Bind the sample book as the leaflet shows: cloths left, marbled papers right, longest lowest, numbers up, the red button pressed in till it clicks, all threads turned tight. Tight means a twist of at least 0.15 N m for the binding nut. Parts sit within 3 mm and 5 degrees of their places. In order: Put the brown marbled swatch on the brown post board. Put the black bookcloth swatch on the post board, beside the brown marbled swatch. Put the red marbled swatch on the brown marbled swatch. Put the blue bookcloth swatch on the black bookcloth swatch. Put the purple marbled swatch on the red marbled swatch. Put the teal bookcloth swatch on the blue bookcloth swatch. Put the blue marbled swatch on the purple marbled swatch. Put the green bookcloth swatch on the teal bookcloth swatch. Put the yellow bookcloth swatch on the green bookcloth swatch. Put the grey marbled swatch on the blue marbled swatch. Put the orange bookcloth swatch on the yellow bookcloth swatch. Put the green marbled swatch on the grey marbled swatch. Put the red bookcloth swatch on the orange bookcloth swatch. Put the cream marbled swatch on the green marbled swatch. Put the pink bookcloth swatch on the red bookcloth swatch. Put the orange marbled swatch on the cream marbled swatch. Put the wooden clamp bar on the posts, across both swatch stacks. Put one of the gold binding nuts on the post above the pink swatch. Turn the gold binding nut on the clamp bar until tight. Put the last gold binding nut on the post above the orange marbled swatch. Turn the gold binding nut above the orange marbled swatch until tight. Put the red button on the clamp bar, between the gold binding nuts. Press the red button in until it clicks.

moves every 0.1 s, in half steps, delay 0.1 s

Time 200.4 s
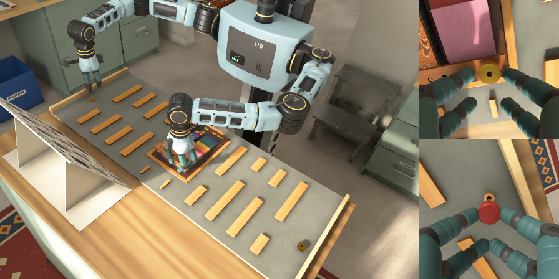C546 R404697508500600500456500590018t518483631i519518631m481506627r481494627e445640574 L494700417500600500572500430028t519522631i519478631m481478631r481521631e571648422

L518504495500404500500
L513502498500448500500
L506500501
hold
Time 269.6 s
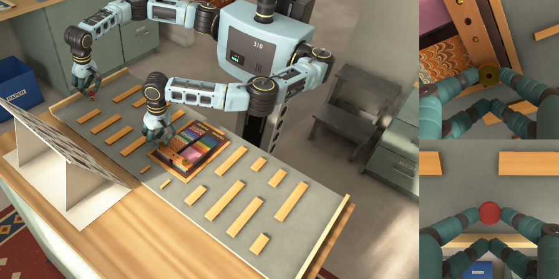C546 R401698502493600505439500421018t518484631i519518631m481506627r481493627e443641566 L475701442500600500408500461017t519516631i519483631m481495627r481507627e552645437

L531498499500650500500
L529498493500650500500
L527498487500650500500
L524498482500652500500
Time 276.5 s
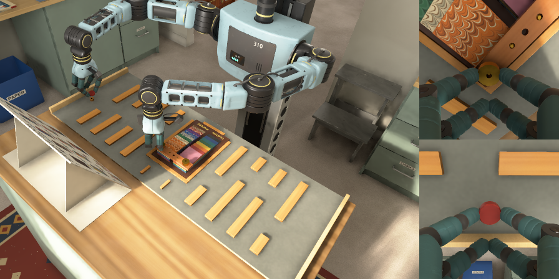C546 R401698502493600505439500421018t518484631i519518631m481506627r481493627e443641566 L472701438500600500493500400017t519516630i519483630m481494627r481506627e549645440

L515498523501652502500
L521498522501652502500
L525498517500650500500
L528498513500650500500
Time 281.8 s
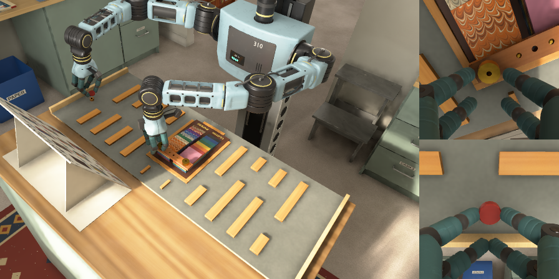C546 R401698502493600505439500421018t518484631i519518631m481506627r481493627e443641566 L473700435500600500553500415028t519522631i519478631m481479631r481522631e550645440

L524504489500364500500
L518504495500402500500
L512502497
hold
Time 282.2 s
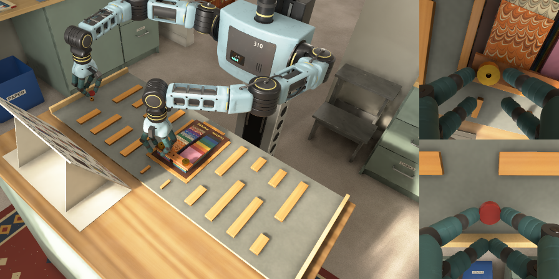C546 R401698502493600505439500421018t518484631i519518631m481506627r481493627e443641566 L476701433500600500595500469028t519522631i519478631m481479631r481522631e553645436

L506498501500496500500
hold
hold
hold
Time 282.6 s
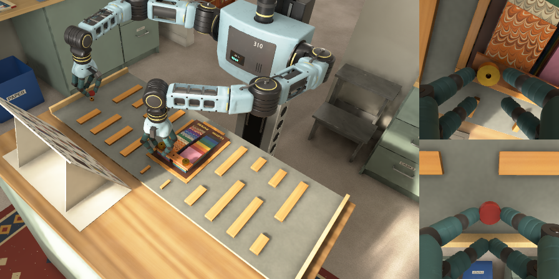C546 R401698502493600505439500421018t518484631i519518631m481506627r481493627e443641566 L476701433500600500596500473028t519522631i519478631m481479631r481522631e553645436

L503500501500506500500t500496501i500506500m500505500r500495500
L500500500500512500500
L498500501500516500500t500496500i500506500m500505500
L501500502500518500500i500502499m500502500
L501500502500520500500t500495498i500508497m500505498r500495498
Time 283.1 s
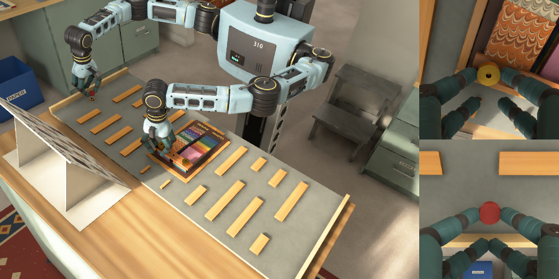C546 R401698502493600505439500421018t518484631i519518631m481506627r481493627e443641566 L475701433500600500595500468021t519519632i519481632m481483631r481517631e552645436

L499500503500528500500t500491497i500514495m500511496r500489496
L493498504500564500500t500489496i500518493m500514494r500486494
L488498510501604502500
L487498516501636502500t500489496i500518493m500507497r500493497
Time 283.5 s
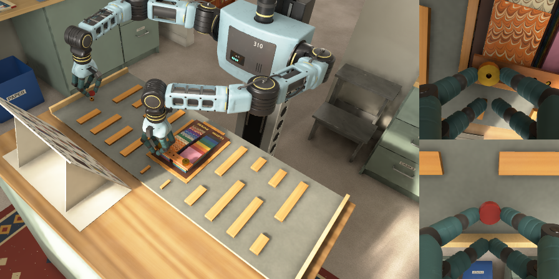C546 R401698502493600505439500421018t518484631i519518631m481506627r481493627e443641566 L475701433500600500588500452018t519517631i519482631m481492628r481508628e551645437

L490498521498648501500
L495498525498652501500
L499498527498652501500
L506498527500652500500
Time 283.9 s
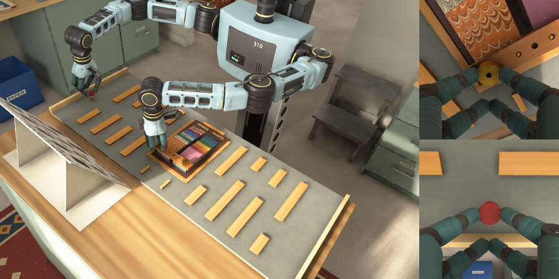C546 R401698502493600505439500421018t518484631i519518631m481506627r481493627e443641566 L472701436500600500526500403017t519516630i519483631m481494627r481506627e549645440

L510498527500652500500
L517498522500652500500
L520498520500650500500
L525498517500650500500
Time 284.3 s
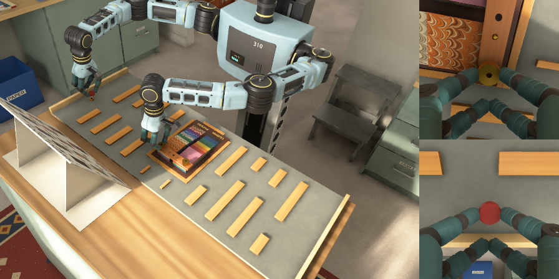C546 R401698502493600505439500421018t518484631i519518631m481506627r481493627e443641566 L473701440500600500442500419017t519516631i519483631m481494627r481506627e550645439

L528498513500650500500
L530498506500652500500
L532498501500652500500
L530498495500652500500
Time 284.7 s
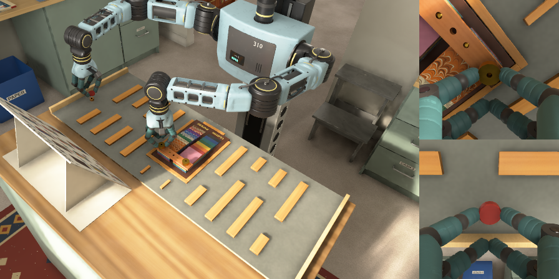C546 R401698502493600505439500421018t518484631i519518631m481506627r481493627e443641566 L477701442500600500400500493017t519517631i519483631m481494627r481506627e554645435

L528498489500650500500
L525498484500650500500
L520498480500652500500
L516498477499652498500
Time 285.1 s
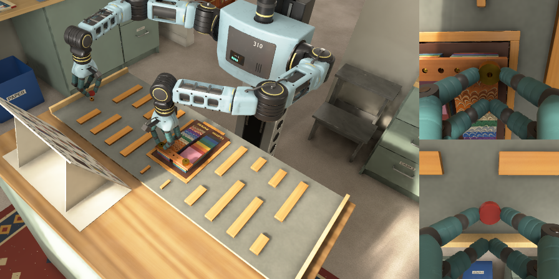C546 R401698502493600505439500421018t518484631i519518631m481506627r481493627e443641566 L481701441499600500431500572017t519517631i519484631m481494627r481506627e557645431

L510498475499652498500
L504498473500652500500
L498498475500652500500
L493498478500652500500
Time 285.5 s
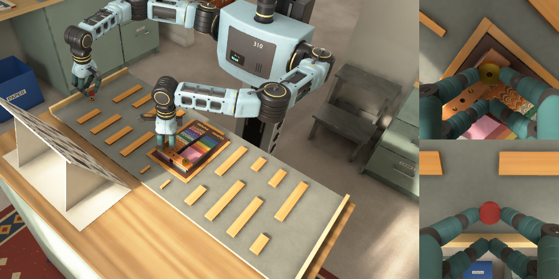C546 R401698502493600505439500421018t518484631i519518631m481506627r481493627e443641566 L482701437500600500511500599017t519517631i519484631m481494627r481506627e559645430

L488498482498652501500
L484498487498652501500
L482498490500644500500
L488498496500602500500
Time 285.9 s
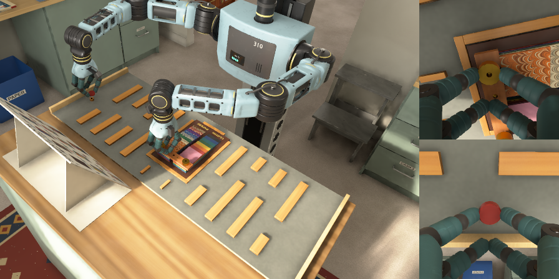C546 R401698502493600505439500421018t518484631i519518631m481506627r481493627e443641566 L480701433500600500584500555017t519516631i519483631m481494627r481506627e557645432

L494498499500556500500
hold
hold
hold
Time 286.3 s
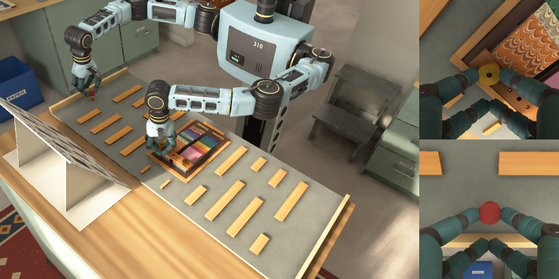C546 R401698502493600505439500421018t518484631i519518631m481506627r481493627e443641566 L478701433500600500599500512017t519516631i519483631m481494627r481506627e555646434

hold
L506494501501492502500t500494498i501509497m500502499r500498499
L508492502501478502500t500499500i500499500m500501500r500501500
L515492505500440500500t500502500i500498500m500498500r500502500
L519494507500400500500t500504500i500496500m500496500r500504500
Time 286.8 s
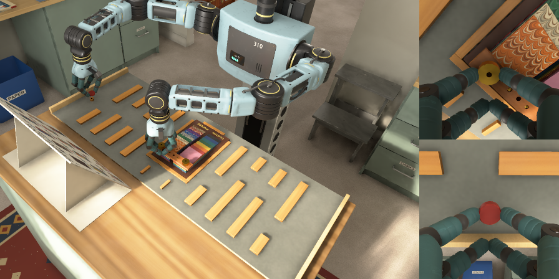C546 R401698502493600505439500421018t518484631i519518631m481506627r481493627e443641566 L478701433500600500599500516019t519517631i519482631m481494627r481507627e555645434

L522496512500372500500t500504499m500495500
L522498515500360500500r500503500
L519498518500358500500t500501500m500493502r500506502
L514498522500356500500m500492503r500508503
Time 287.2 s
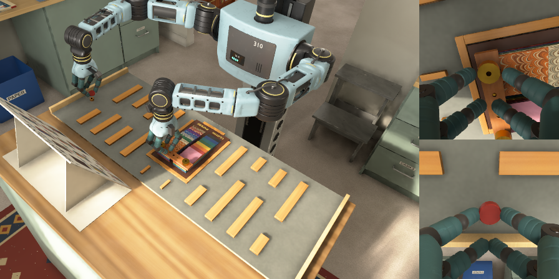C546 R401698502493600505439500421018t518484631i519518631m481506627r481493627e443641566 L480700434500600500570500572026t519521630i519479631m481489627r481511627e558645431

L509498525500356500500m500492503r500508503
L505500526500356500500m500494502r500506502
L499500524501358502500m500496501r500504501
L494500523501358502500m500497501r500503501
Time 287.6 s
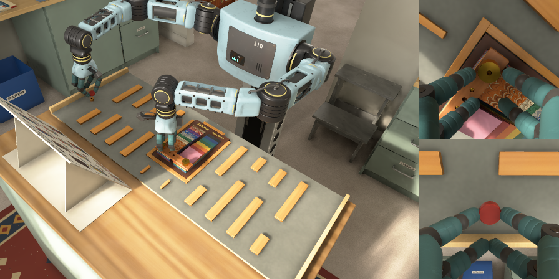C546 R401698502493600505439500421018t518484631i519518631m481506627r481493627e443641566 L482700438500600500494500600027t519521631i519478631m481481630r481519630e559645430

L490498521501358502500
L486498519500356500500t499501500
L483498514500356500500
L481498510500356500500
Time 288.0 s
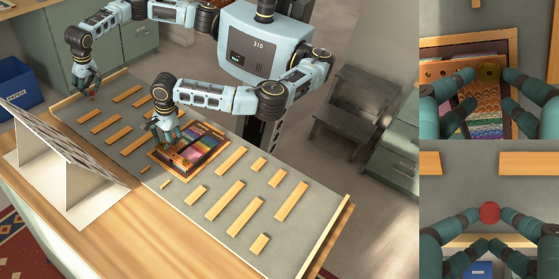C546 R401698502493600505439500421018t518484631i519518631m481506627r481493627e443641566 L480700441500600500422500563027t519522631i519478631m481479631r481521631e557645432

L481498503500356500500
L480498499500356500500
L481498493500358500500
L482500490500358500500
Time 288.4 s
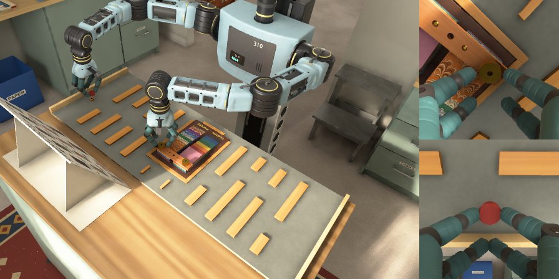C546 R401698502493600505439500421018t518484631i519518631m481506627r481493627e443641566 L476700442500600500401500485028t518522631i519478631m481478631r481522631e553645436

L484500487500358500500
L488500482498356501500
L493498478498356501500
L497498478498356501500
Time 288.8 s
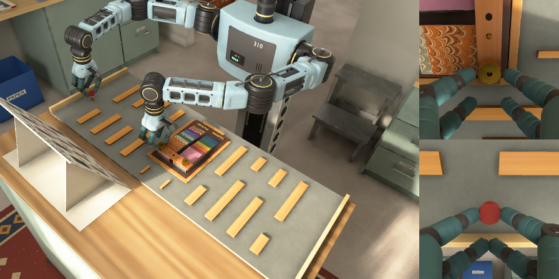C546 R401698502493600505439500421018t518484631i519518631m481506627r481493627e443641566 L473700440501600500445501417028t518522631i519478631m481478631r481522631e550645439

L502498477500358500500
L506498477500358500500
L512498478500358500500
L517500479498356501500
